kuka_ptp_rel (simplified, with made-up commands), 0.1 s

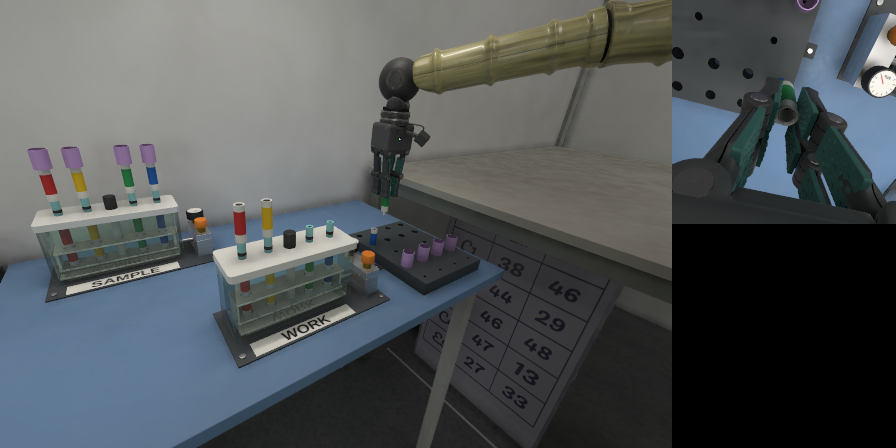R joints 143 35 37 92 -49 -76 31, 774 -280 1040, 0 0 -100, -2 100 0, 16. Torso joints 484. Camera 272 218 1244, 74 -53 -40, -56 -83 6

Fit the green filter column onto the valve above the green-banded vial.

PTP_REL {A1 0.38, A2 -1.29, A3 0.91, A4 0.59, A5 0.91, A6 0.04, A7 1.58}
GRIP(0.0)
